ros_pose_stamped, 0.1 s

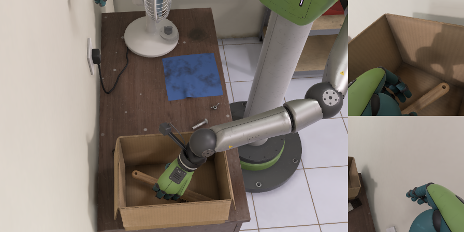R 595 -193 1311, 0 0 -100, 100 0 0, 96, tips 15 -12 123, 21 106 124, 4 106 125, -13 107 122, -28 104 102. L 746 97 880, -8 -38 -92, -96 -22 17, 25, tips 15 -23 124, 20 -64 125, 4 -63 125, -13 -59 122, -28 -64 109. Camera 1083 465 1991, -39 -38 -84, -70 71 1
right_pose: {position: {x: 0.5953, y: -0.1928, z: 1.3112}, orientation: {x: -0.707, y: -0.707, z: 0.000, w: 0.000}}
right_gripper: {position: 0.0960}
right_thumb: {thumb_x: 0.0149, thumb_y: -0.0120, thumb_z: 0.1231}
right_index: {index_x: 0.0211, index_y: 0.1056, index_z: 0.1242}
right_middle: {middle_x: 0.0039, middle_y: 0.1063, middle_z: 0.1253}
right_ring: {ring_x: -0.0126, ring_y: 0.1067, ring_z: 0.1216}
right_little: {little_x: -0.0282, little_y: 0.1044, little_z: 0.1022}
left_pose: {position: {x: 0.7463, y: 0.0969, z: 0.8804}, orientation: {x: 0.776, y: -0.599, z: 0.088, w: 0.177}}
left_gripper: {position: 0.0253}
left_thumb: {thumb_x: 0.0149, thumb_y: -0.0234, thumb_z: 0.1245}
left_index: {index_x: 0.0201, index_y: -0.0642, index_z: 0.1255}
left_middle: {middle_x: 0.0042, middle_y: -0.0631, middle_z: 0.1255}
left_ring: {ring_x: -0.0131, ring_y: -0.0586, ring_z: 0.1219}
left_little: {little_x: -0.0277, little_y: -0.0639, little_z: 0.1091}

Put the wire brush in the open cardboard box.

right_pose: {position: {x: 0.5952, y: -0.1927, z: 1.3113}, orientation: {x: -0.707, y: -0.707, z: 0.000, w: 0.000}}
left_pose: {position: {x: 0.7388, y: 0.1011, z: 0.9344}, orientation: {x: 0.776, y: -0.599, z: 0.086, w: 0.175}}
left_gripper: {position: 0.0512}
left_thumb: {thumb_x: 0.0149, thumb_y: -0.0101, thumb_z: 0.1245}
left_index: {index_x: 0.0207, index_y: -0.0800, index_z: 0.1255}
left_middle: {middle_x: 0.0042, middle_y: -0.0799, middle_z: 0.1255}
left_ring: {ring_x: -0.0121, ring_y: -0.0804, ring_z: 0.1218}
left_little: {little_x: -0.0288, little_y: -0.0802, little_z: 0.1091}
